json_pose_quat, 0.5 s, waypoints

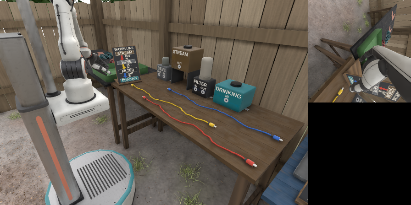R 386 355 126, 67 -33 -66, 13 93 -34, 78, tips 21 4 179, 26 132 180, 7 74 148, -17 77 154, -35 87 149. Base. Camera -156 -961 579, 55 69 -48, 78 -63 -1
{"arm": {"position": [0.386, 0.355, 0.126], "rotation": [0.368, -0.004, 0.912, -0.184], "gripper": 0.078, "thumb": [0.021, 0.004, 0.179], "index": [0.026, 0.132, 0.180], "middle": [0.007, 0.074, 0.148], "ring": [-0.017, 0.077, 0.154], "little": [-0.035, 0.087, 0.149]}, "base": [0.000, 0.000, 0.000]}

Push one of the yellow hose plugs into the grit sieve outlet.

{"arm": {"gripper": 0.097, "thumb": [0.021, -0.012, 0.176], "index": [0.022, 0.148, 0.176], "middle": [0.009, 0.062, 0.105], "ring": [-0.014, 0.057, 0.096], "little": [-0.030, 0.054, 0.086]}}
